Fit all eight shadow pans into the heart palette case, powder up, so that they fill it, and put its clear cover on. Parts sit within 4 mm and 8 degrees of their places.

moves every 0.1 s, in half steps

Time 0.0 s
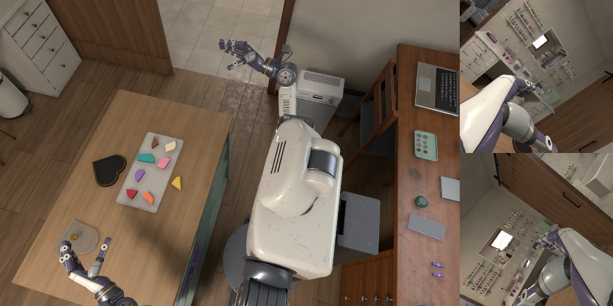C563 R499683441403491476476497597096t515488623i521606624m504606625r487607622l472604602e561758383 L399714288490493599599506511096t515512623i521394624m504394625r487393622l472396602e501757228

hold
Lm500502500
Li498500500m500519499r500511501l500502501
Li496500500m500544485r500542494l502524507
Li495500500m502555462r502563467l506554496
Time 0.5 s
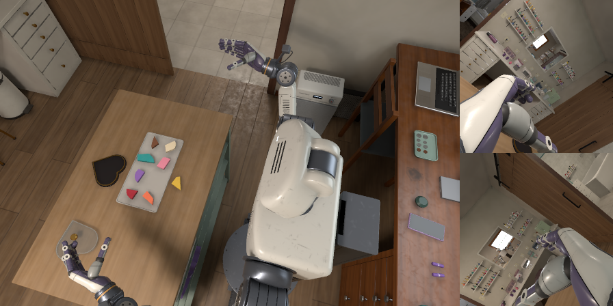C563 R499683441403491476476497597096t515488623i521606624m504606625r487607622l472604602e561758383 L399714288490493599599506511086t515512623i518395624m504428617r487423620l473411608e501757228

Lm502541456r503551448l507561468
Li498500500m502517469r502523457l505538455
Ll501511465
Lm500501494l500500486
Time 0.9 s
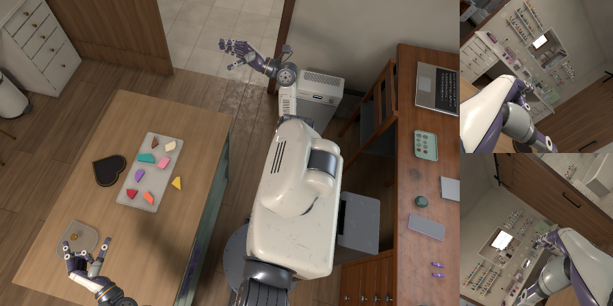C563 R499683441403491476476497597096t515488623i521606624m504606625r487607622l472604602e561758383 L399714288490493599599506511072t515512623i516395624m506456578r490461571l478462564e501757228

Lm500500496r500500498l500499494
R500494500 L500494500r500500498
R500480500e501482502 L500480500r500500498e500482500
R500464500e500464500 L500464500r500500498e500464500
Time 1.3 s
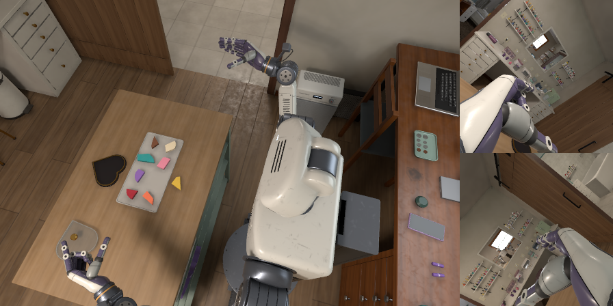C563 R498680441403491476476497597096t515488623i521606624m504606625r487607622l472604602e561757383 L399712288490493599599506511072t515512623i515395624m506456575r490461568l478461560e501756228

R500454500e499454498 L500454500e500454500
R500458500e498456496 L500458500r500500498e502454499
R500468500e500464494 L500468500r500499499e503464501
L500486500r500499499
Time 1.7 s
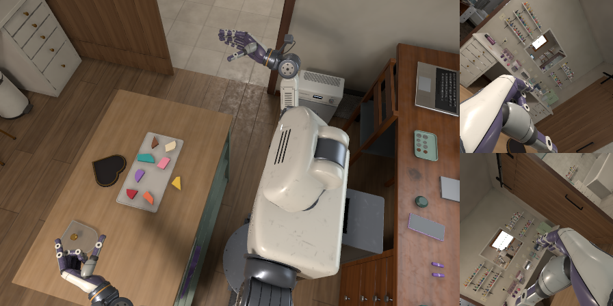C563 R499673441403491476476497597096t515488623i521606624m504606625r487607622l472604602e561748383 L399704288490493599599506511072t515512623i515395624m506456575r490460567l478461560e501747228

hold
hold
R500498500
hold
hold
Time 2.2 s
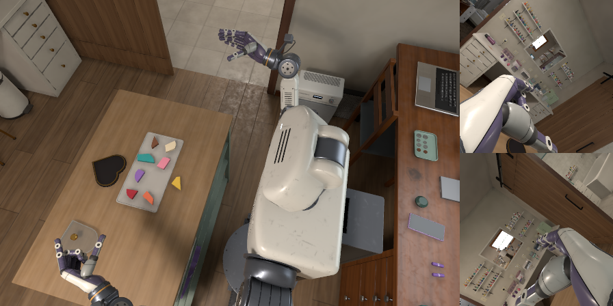C563 R499673441403491476476497597096t515488623i521606624m504606625r487607622l472604602e561747383 L399704288490493599599506511072t515512623i515395624m506456575r490460566l478461560e501747228

B500500497
B500499491
B500498482
B500496472
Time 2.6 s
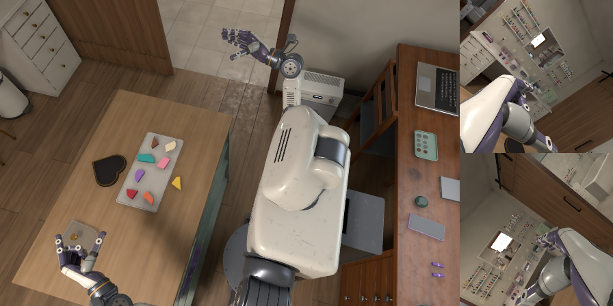C563 R502673443403491478479497598096t515488623i521606624m504606625r487607622l472604602e564747383 L399704292492493599600506508072t515512623i515395624m506456575r490460566l478461560e499747230

B500495462
B500494454
B501493446
B501492439
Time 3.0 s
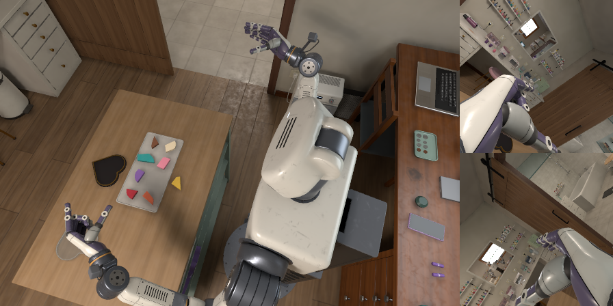C563 R522673450401491492492497600096t515488623i521606624m504606625r487607622l472604602e575747383 L400704315506493600600506495072t515512623i515394624m506456575r490460566l478461560e491747240

B501491434
B502491428
B503490424
B503489421
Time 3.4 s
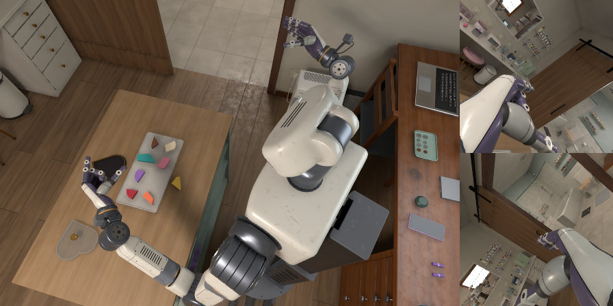C563 R555673457401491512513497599096t515488623i521606624m504606625r487607622l472604602e592747380 L406704350527493596596506474072t515512623i515394624m506456575r490460566l478461560e480747258

B504489418
B505490417
B506490417
B506490419
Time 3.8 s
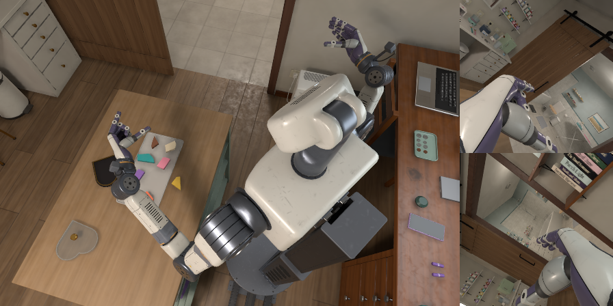C563 R593673457407491536537497593096t515488623i521606624m504606625r487607622l472604602e610747373 L423704390549493587587506451072t515512623i515394624m506456575r490460566l478461560e471747282

B506491422
B506492425
B506493430
B506494435
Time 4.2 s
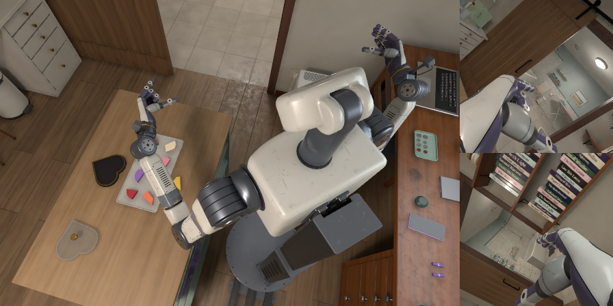C563 R626673449418491556557497582096t515488623i521606624m504606625r487607622l472604602e624747363 L445704421567493574574506433072t515512623i515394624m506456575r490460566l478461560e468747306

B506495442
B505496450
B504497457
B504498466
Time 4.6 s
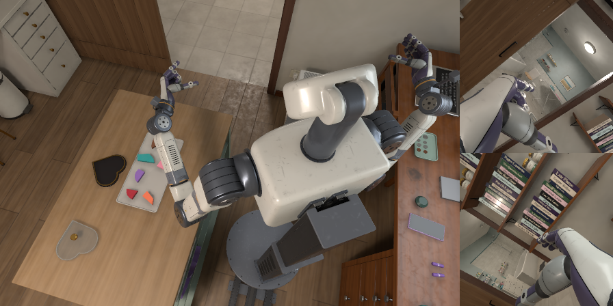C563 R646673440427491568569497573096t515488623i521606624m504606625r487607622l472604602e631747355 L463704440578493562563506422072t515512623i515394624m506456575r490460566l478461560e468747322

B503498475
B501499484
hold
hold
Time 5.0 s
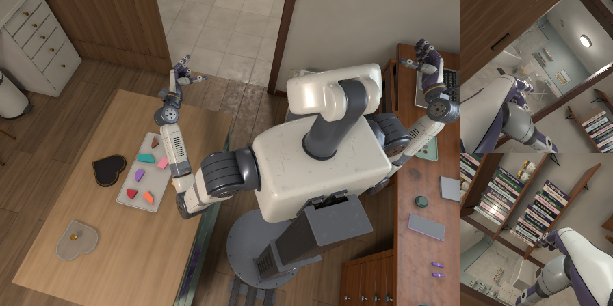C563 R653673435431491572572497569096t515488623i521606624m504606625r487607622l472604602e633747352 L470704446581493558558506419072t515512623i515394624m506456575r490460566l478461560e469747327

hold
hold
hold
hold
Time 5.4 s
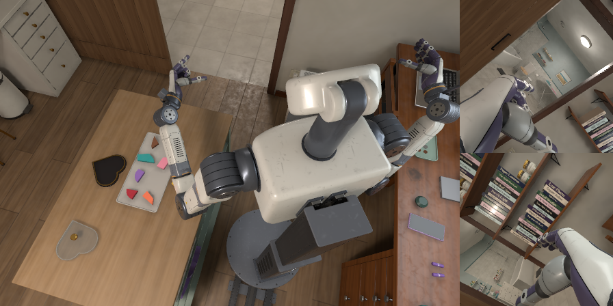C563 R652673435431491572572497569096t515488623i521606624m504606625r487607622l472604602e633747352 L469704445581493558559506419072t515512623i515394624m506456575r490460566l478461560e469747327

hold
hold
L492508486496506506500t500495501i500505501
L483518470492512512500t500488501i500511501
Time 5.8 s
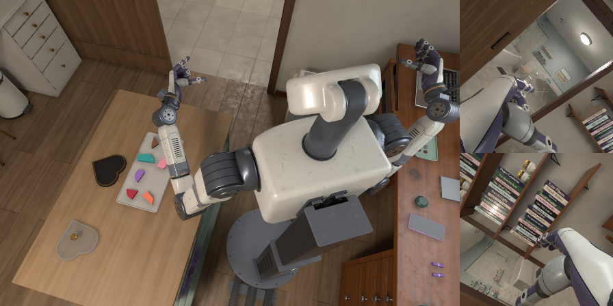C563 R652673435431491572572497569096t515488623i521606624m504606625r487607622l472604602e633747352 L469705443583497556556506418067t515509624i515398625m506456575r490460566l478461560e467746327

L470530449487520521500t500487501i500514501
L462540435485526526500t500487500i500513500
L457544427483530531500t500488500i500513500
L459546426483530533500t500487500i500513500
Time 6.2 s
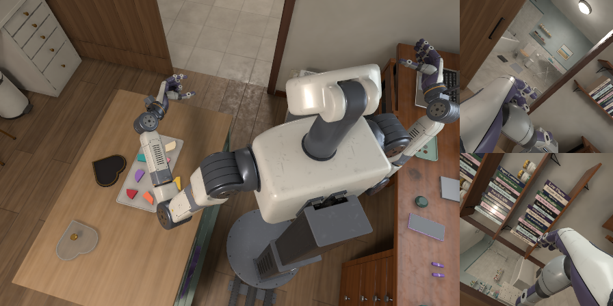C563 R652673435431491572572497569096t515488623i521606624m504606625r487607622l472604602e633747352 L461714430590518540540506408041t515492624i516416625m506456575r490460566l478461560e455741318

L460546425486530534500t500487500i500513500
L461546427489532535500t500489500i500505500
L461546427491532536500t500497500i500505500
L461546427491532536500t500499500
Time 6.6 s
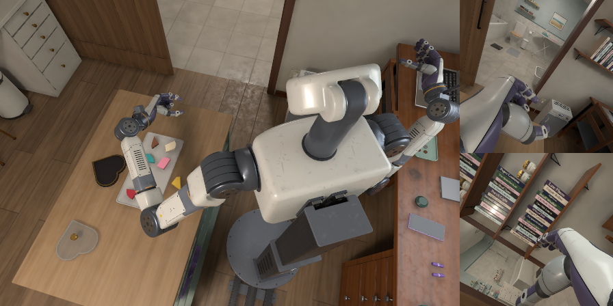C563 R652673435431491572572497569096t515488623i521606624m504606625r487607622l472604602e633747352 L454723416589540521521506402026t515481624i516424625m506456575r490460566l478461560e445733310

L461546427493530535500t500502500i499500500
L463546427496530536500t500490499i500509499m500500498r500500499l501500499
L464546424498530538500t500497500i500501500m500500499r501500500
L465546426500532537500t500487498i501512498m500500499r500500499l500500499
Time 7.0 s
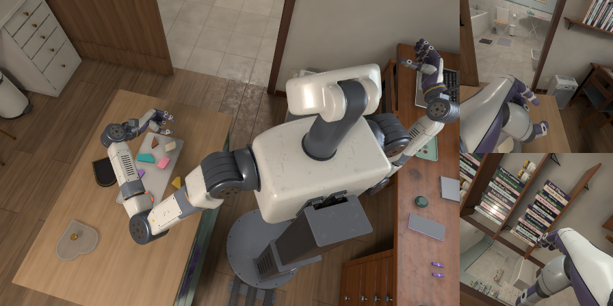C563 R652673435431491572572497569096t515488623i521606624m504606625r487607622l472604602e633747352 L445735398576565500495505400019t515477624i516430625m506456573r490460566l479461559e440726303

L465548426500532537500t500502500i500497500m500500501r500500501l500500501
L465548426502530536500r499500500
L464548424505530537500
L466548423506530536500
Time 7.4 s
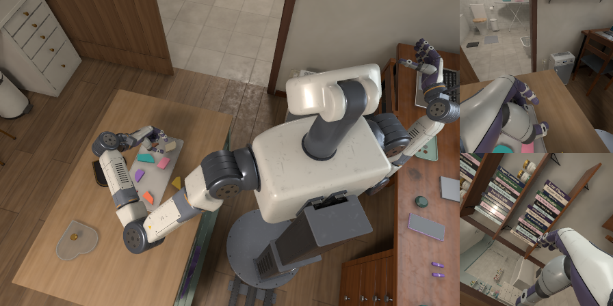C563 R652673435431491572572497569096t515488623i521606624m504606625r487607622l472604602e633747352 L437746382556582488473504404021t515478624i516428625m506456574r490460566l479461560e438722296

L466548423508532536500l500500499
L466548423510530535500
L468548422512530534500
L467550421514530533500
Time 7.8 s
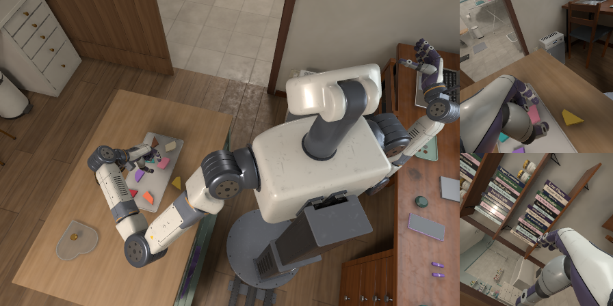C563 R652673435431491572572497569096t515488623i521606624m504606625r487607622l472604602e633747352 L429756366532594486453502412022t515479624i516428625m506456574r490460566l478461559e441720286

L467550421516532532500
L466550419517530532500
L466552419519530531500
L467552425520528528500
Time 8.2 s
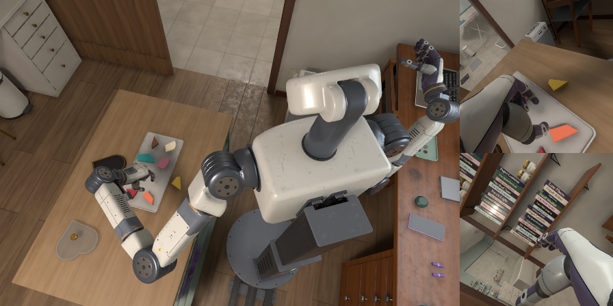C563 R652673435431491572572497569096t515488623i521606624m504606625r487607622l472604602e633747352 L421767350508600495435501424022t515479624i516428625m506456574r490460566l478461559e449719276

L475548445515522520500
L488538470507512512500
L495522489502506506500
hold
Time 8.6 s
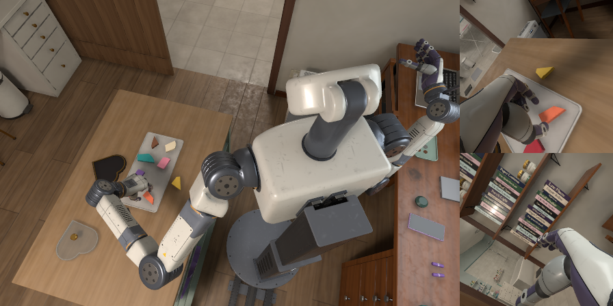C563 R652673435431491572572497569096t515488623i521606624m504606625r487607622l472604602e633747352 L418773344500600500429500430022t515479624i516428625m506456574r490460566l478461559e453720272

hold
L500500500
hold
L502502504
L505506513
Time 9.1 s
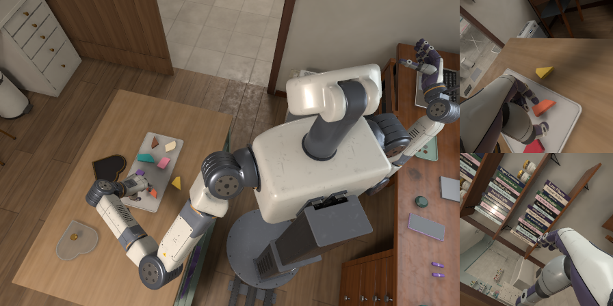C563 R652673435431491572572497569096t515488623i521606624m504606625r487607622l472604602e633747352 L418773344500600500429500430022t515479624i516428625m506456574r490460566l478461559e453720272

L510512524
L515518535
L515518537
L513514527
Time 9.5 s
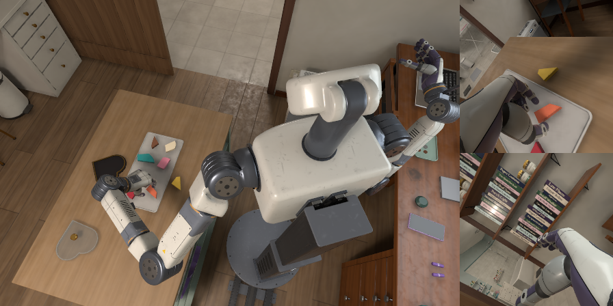C563 R652673435431491572572497569096t515488623i521606624m504606625r487607622l472604602e633747352 L420776350500600500429500430022t515479624i516428625m506456574r490460566l478461559e453722276

L508508514
hold
L501500502
hold
hold
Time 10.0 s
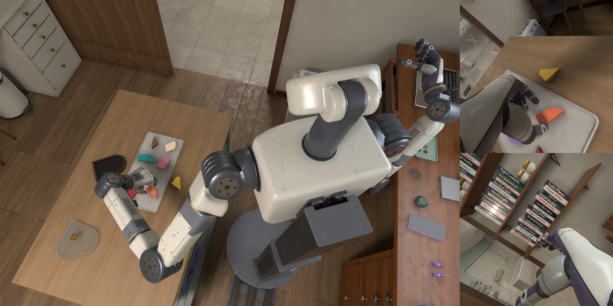C563 R652673435431491572572497569096t515488623i521606624m504606625r487607622l472604602e633747352 L421777352500600500429500430022t515479624i516428625m506456574r490460566l478461559e453723276

L500512500t500504500i500497500
L500524500501502502500
L500530500
L498526501
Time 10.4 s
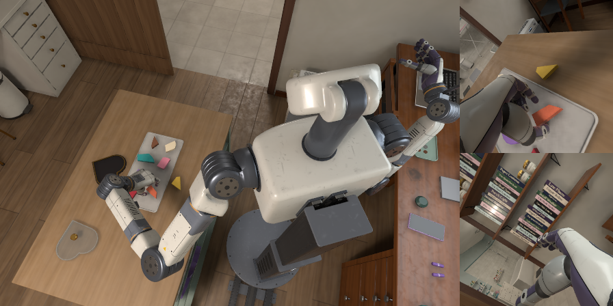C563 R652673435431491572572497569096t515488623i521606624m504606625r487607622l472604602e633747352 L421782352499600500428500430027t515482624i516425625m506456574r490460566l478461559e453724277

L500518500
hold
hold
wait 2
L497502499501500497500
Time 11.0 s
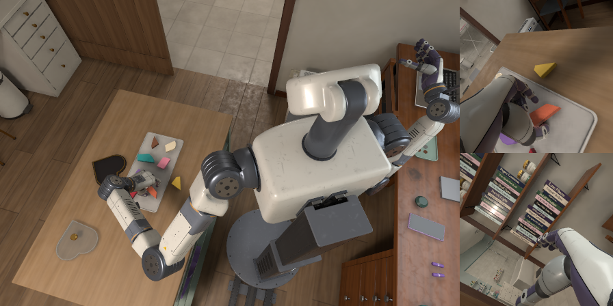C563 R652673435431491572572497569096t515488623i521606624m504606625r487607622l472604602e633747352 L421783352499600500428500430027t515482624i516425625m506456574r490460566l478461559e453725278

L497504499
L498504501
L500504500
L500506500
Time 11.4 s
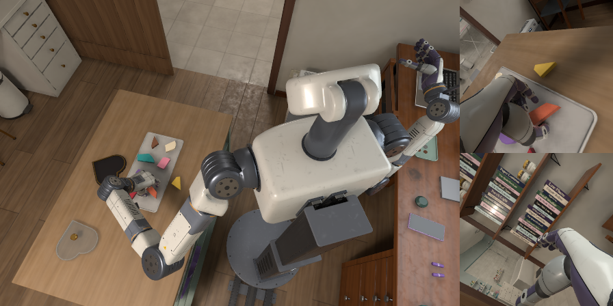C563 R652673435431491572572497569096t515488623i521606624m504606625r487607622l472604602e633747352 L421784352501600501428501430027t515482624i516425625m506456574r490460566l478461559e453725278

L500506500
L500506500
L500504500
L500500500
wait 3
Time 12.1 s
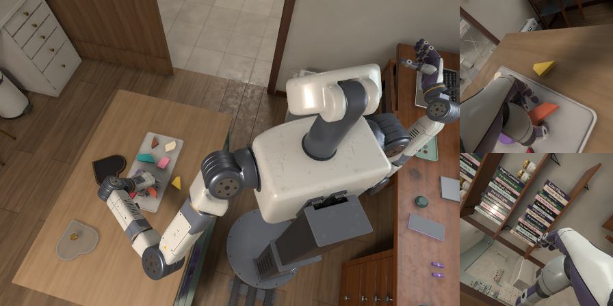C563 R652673435431491572572497569096t515488623i521606624m504606625r487607622l472604602e633747352 L421785352500600500428501430027t515483624i516425625m506456574r490460566l478461559e453725278

hold
Lt500500501
Lt500496501i500502501
L500498500t500495500i500504500
Lt500491499i500507500
L500498500t500487500i500512500
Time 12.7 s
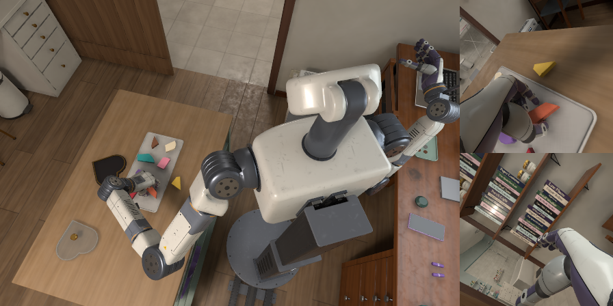C563 R652673435431491572572497569096t515488623i521606624m504606625r487607622l472604602e633747352 L421785352500600500428501430018t515476624i516430625m506456574r490460566l478461559e453725278

Lt500489500i500511500
Lt500499500i500503500
Lt500496498i500505498m500500499r500500499
Lt501492497i501509497m500500497r501500497l501500497
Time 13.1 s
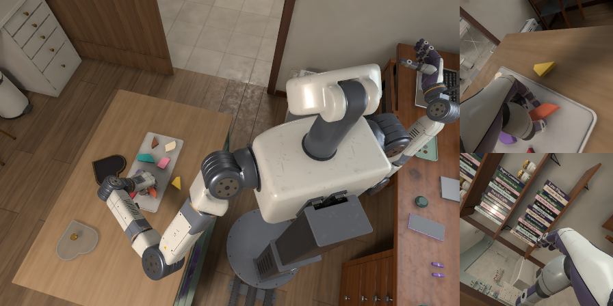C563 R652673435431491572572497569096t515488623i521606624m504606625r487607622l472604602e633747352 L421785352501600501428501430010t515471624i515436625m506456574r490460565l478461559e453725278

Lt501489497i501510497
Lm500500497r500500497
Lt501489497m500500497r500500497l501499498
Lm500500497r500500497l501499498
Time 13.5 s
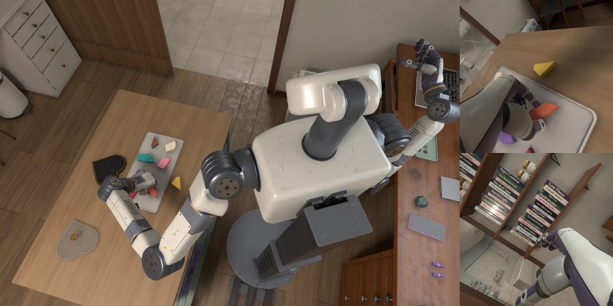C563 R652673435431491572572497569096t515488623i521606624m504606625r487607622l472604602e633747352 L421785352501600501428501430009t515470624i515436625m506456570r490460561l479460556e453725278

Li502510497m500500497r500500497l500500498
Lm500500497r500500497l500500498
L500492500500498500500
L498470501500496500500i501510497m500500497r500499498l500499498
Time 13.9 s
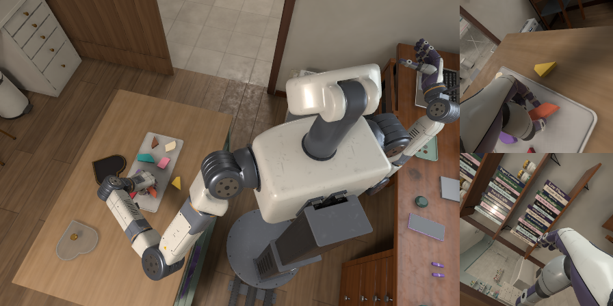C563 R652673435431491572572497569096t515488623i521606624m504606625r487607622l472604602e633747352 L421783352501600500429501430009t515470624i516436625m506456566r491460559l479460553e453725278

L493456503500486500500
L480456508500464500500m500500497r499499498l500499498
L469466513500442500500
L461482516500432500500
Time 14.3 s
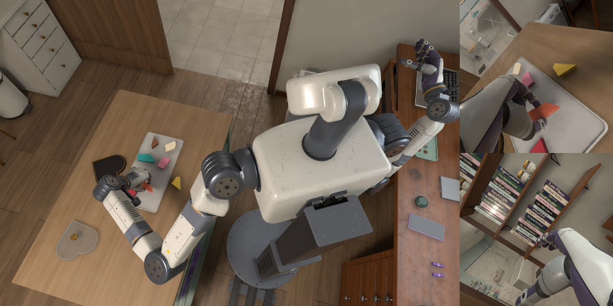C563 R652673435431491572572497569096t515488623i521606624m504606625r487607622l472604602e633747352 L417776354500600500446501416009t515470624i516436625m506456563r490459557l478459551e455725276

L459494517500430500500m500499499r500498499l500499500
L459500517500432500500
L461500516501432502500
L461500516501430502500
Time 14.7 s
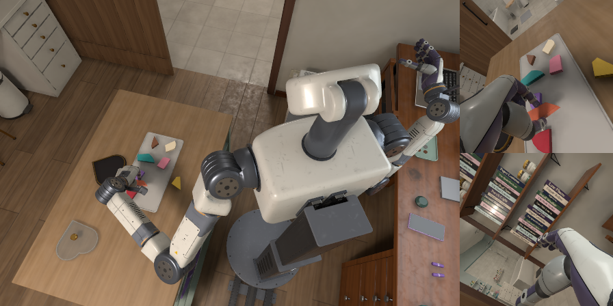C563 R652673435431491572572497569096t515488623i521606624m504606625r487607622l472604602e633747352 L408775358500600501499501400009t515470624i516436625m506455562r490457556l478458551e462729276

L461500516501430502500e533532523
L459500517500430500500e533536532
L459500517500430500500e530538542
L461500516498432501500e527540549
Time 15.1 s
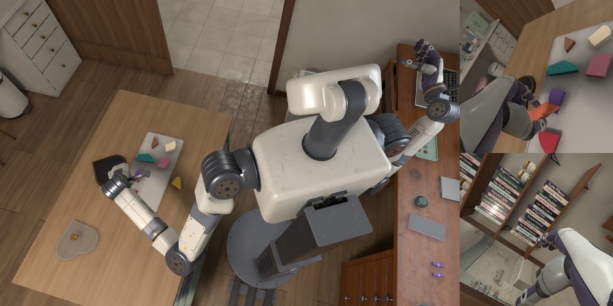C563 R652673435431491572572497569096t515488623i521606624m504606625r487607622l472604602e633747352 L401775360501600501541501409009t515470624i516436625m506455562r490457556l478458551e468736282

L461500516499432503500
L461500516499430503500
L461500516498430501500
L460500519498430501500
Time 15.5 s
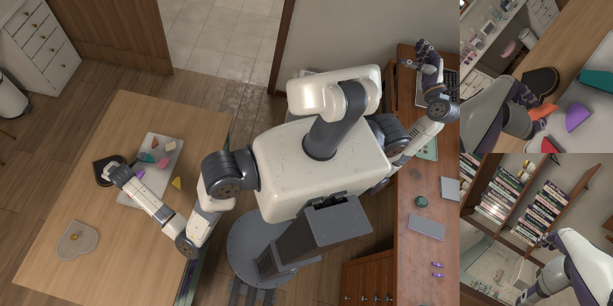C563 R652673435431491572572497569096t515488623i521606624m504606625r487607622l472604602e633747352 L392775364500600501583501444009t515470624i516436625m506455562r490457556l478458551e473744296

L459500517498430501500
L461502516498430501500
L461500516498432501500
L462500518498430501500
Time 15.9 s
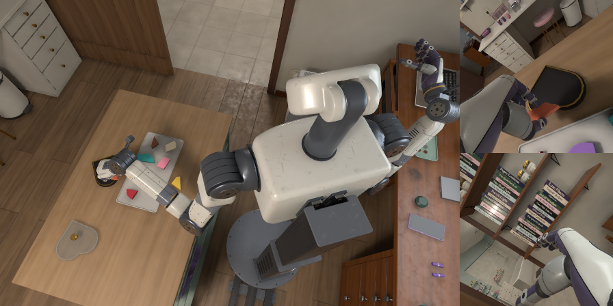C563 R652673435431491572572497569096t515488623i521606624m504606625r487607622l472604602e633747352 L383775367499600501599501489009t515470624i516436625m506455562r490457556l478458551e474748315

L462500518498430501500
L460502519498430501500
L459500517497430499500
L459500517497432499500
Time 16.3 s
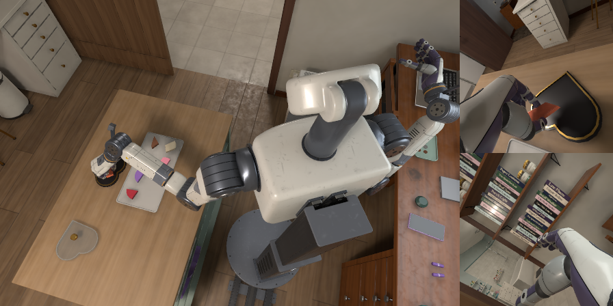C563 R652673435431491572572497569096t515488623i521606624m504606625r487607622l472604602e633747352 L375775371499600500593500538009t515470624i516436625m506455562r490457556l478458551e470746336

L459500517498430501500
L459500517498430501500
L461500516500430500500
L459500517500430500500
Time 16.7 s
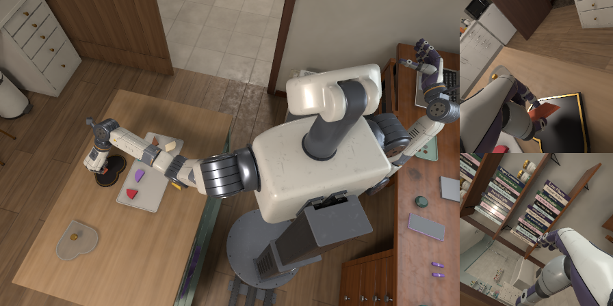C563 R652673435431491572572497569096t515488623i521606624m504606625r487607622l472604602e633747352 L367775374499600500563500577009t515470624i516436625m506455562r490457556l478458551e459736353

L465506515500438500500
L474514511498454501500
L484520504500472500500
L493516503500488500500
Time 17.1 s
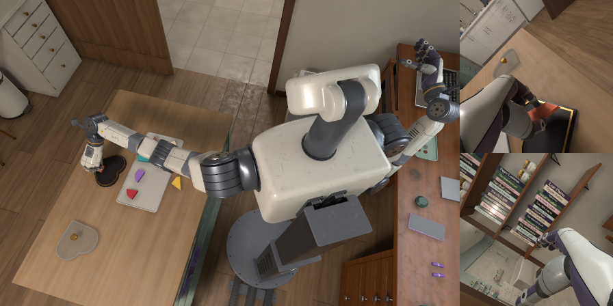C563 R652673435431491572572497569096t515488623i521606624m504606625r487607622l472604602e633747352 L362778376499600500538501592009t515470624i516436625m506455562r490457556l478458551e447723362

L498508501
hold
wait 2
L500502500
L502504499499500498500
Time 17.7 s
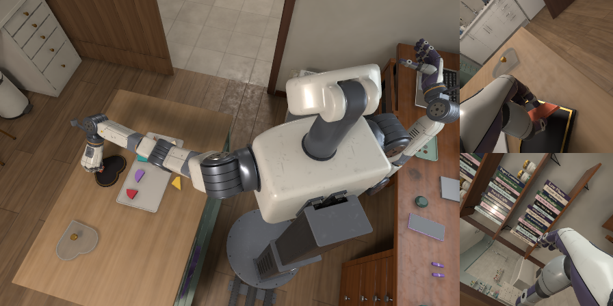C563 R652673435431491572572497569096t515488623i521606624m504606625r487607622l472604602e633747352 L362779376499600499538501592009t515470624i516436625m506455562r490457556l478458551e446722362

L506508498499498498500
L506508498499498498500
L504510498
L502510499
